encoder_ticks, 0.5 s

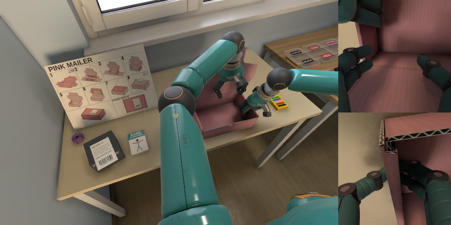R joints 89 53 -65 98 68 -77 -26, 562 -117 31, 21 10 -97, -3 100 10, 4, tips 0 -13 143, 12 7 146, -12 9 146. L joints 110 26 -66 55 89 -86 -37, 611 -41 122, -1 -17 -98, -1 98 -17, 65, tips 0 42 146, 12 -40 147, -12 -40 146. Torso joints 381. Base. Camera 140 255 657, 62 -4 -78, -16 -98 -8
3062,2652,1304,3168,2827,1177,1756,4,0,-13,143,12,7,146,-12,9,146,3305,2339,1292,2676,3056,1071,1630,65,0,42,146,12,-40,147,-12,-40,146,381,0,0,2048

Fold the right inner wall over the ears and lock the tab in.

3056,2656,1305,3165,2821,1187,1753,0,0,-2,139,12,-4,141,-12,-3,140,3325,2254,1292,2565,3041,1086,1605,65,0,41,146,12,-40,147,-12,-41,147,381,0,0,2048
